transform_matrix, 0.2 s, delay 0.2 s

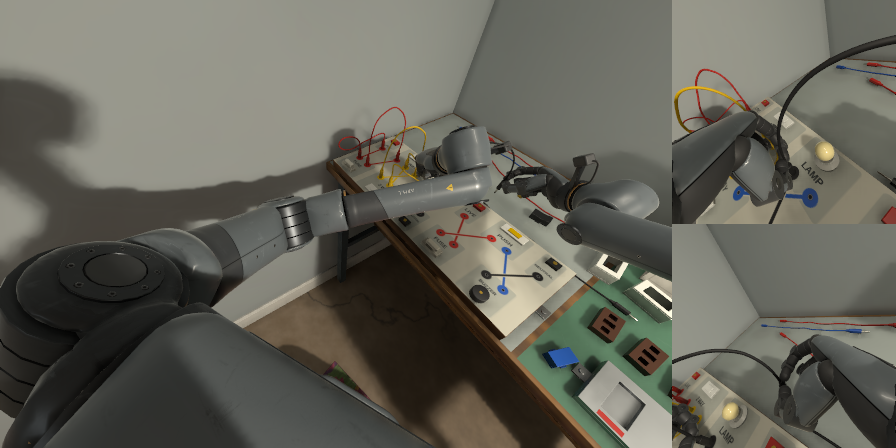R 729 -110 896, 9 82 -56, 96 -21 -16, 0, tips 17 36 107, 25 57 109, 6 45 63, -14 43 56. L 681 42 875, 18 -17 -97, -70 -72 0, 0, tips 17 -39 106, 24 -50 108, 6 -44 65, -13 -41 58. Base. Head 28 52. Camera 113 36 1334, 55 29 -79, 47 -88 0
right matrix: 0.247 0.965 0.091 0.729 0.529 -0.213 0.821 -0.110 0.812 -0.155 -0.563 0.896; gripper: 0.000; thumb: 0.017 0.036 0.107; index: 0.025 0.057 0.109; middle: 0.006 0.045 0.063; ring: -0.014 0.043 0.056
left matrix: 0.693 -0.699 0.179 0.681 -0.678 -0.715 -0.171 0.042 0.247 -0.002 -0.969 0.875; gripper: 0.000; thumb: 0.017 -0.039 0.106; index: 0.024 -0.050 0.108; middle: 0.006 -0.044 0.065; ring: -0.013 -0.041 0.058
base: 0.000 0.000 0.000
head: 0.490 0.908

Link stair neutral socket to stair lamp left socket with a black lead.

right matrix: 0.250 0.964 0.089 0.731 0.530 -0.213 0.821 -0.110 0.811 -0.158 -0.564 0.893; thumb: 0.018 0.040 0.105; index: 0.024 0.052 0.106; ring: -0.013 0.042 0.057
left matrix: 0.681 -0.714 0.163 0.679 -0.691 -0.700 -0.182 0.046 0.244 0.011 -0.970 0.898; gripper: 0.007; thumb: 0.017 -0.028 0.108; index: 0.025 -0.065 0.109; middle: 0.006 -0.044 0.074; ring: -0.013 -0.041 0.065
